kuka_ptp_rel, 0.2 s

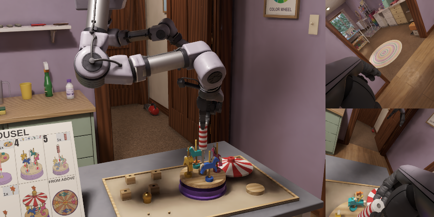R joints -14 31 116 64 -83 -61, 317 -282 237, -6 2 -100, 24 97 1, 18, tips 14 27 124, 22 61 126, 5 60 125, -12 43 56, -28 40 51. L joints -29 31 131 12 -59 24, 359 351 311, 7 0 -100, -100 -2 -7, 96, tips 15 12 123, 26 -105 124, 5 -106 125, -16 -106 122, -40 -102 103. Torso joints 736. Base. Camera 139 -1402 612, 4 96 -28, 100 -5 -2

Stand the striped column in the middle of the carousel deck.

R: PTP_REL {A1 0.84, A2 -3.52, A3 -5.25, A4 -2.51, A5 0.52, A6 -4.84}
R: GRIP(3.1)
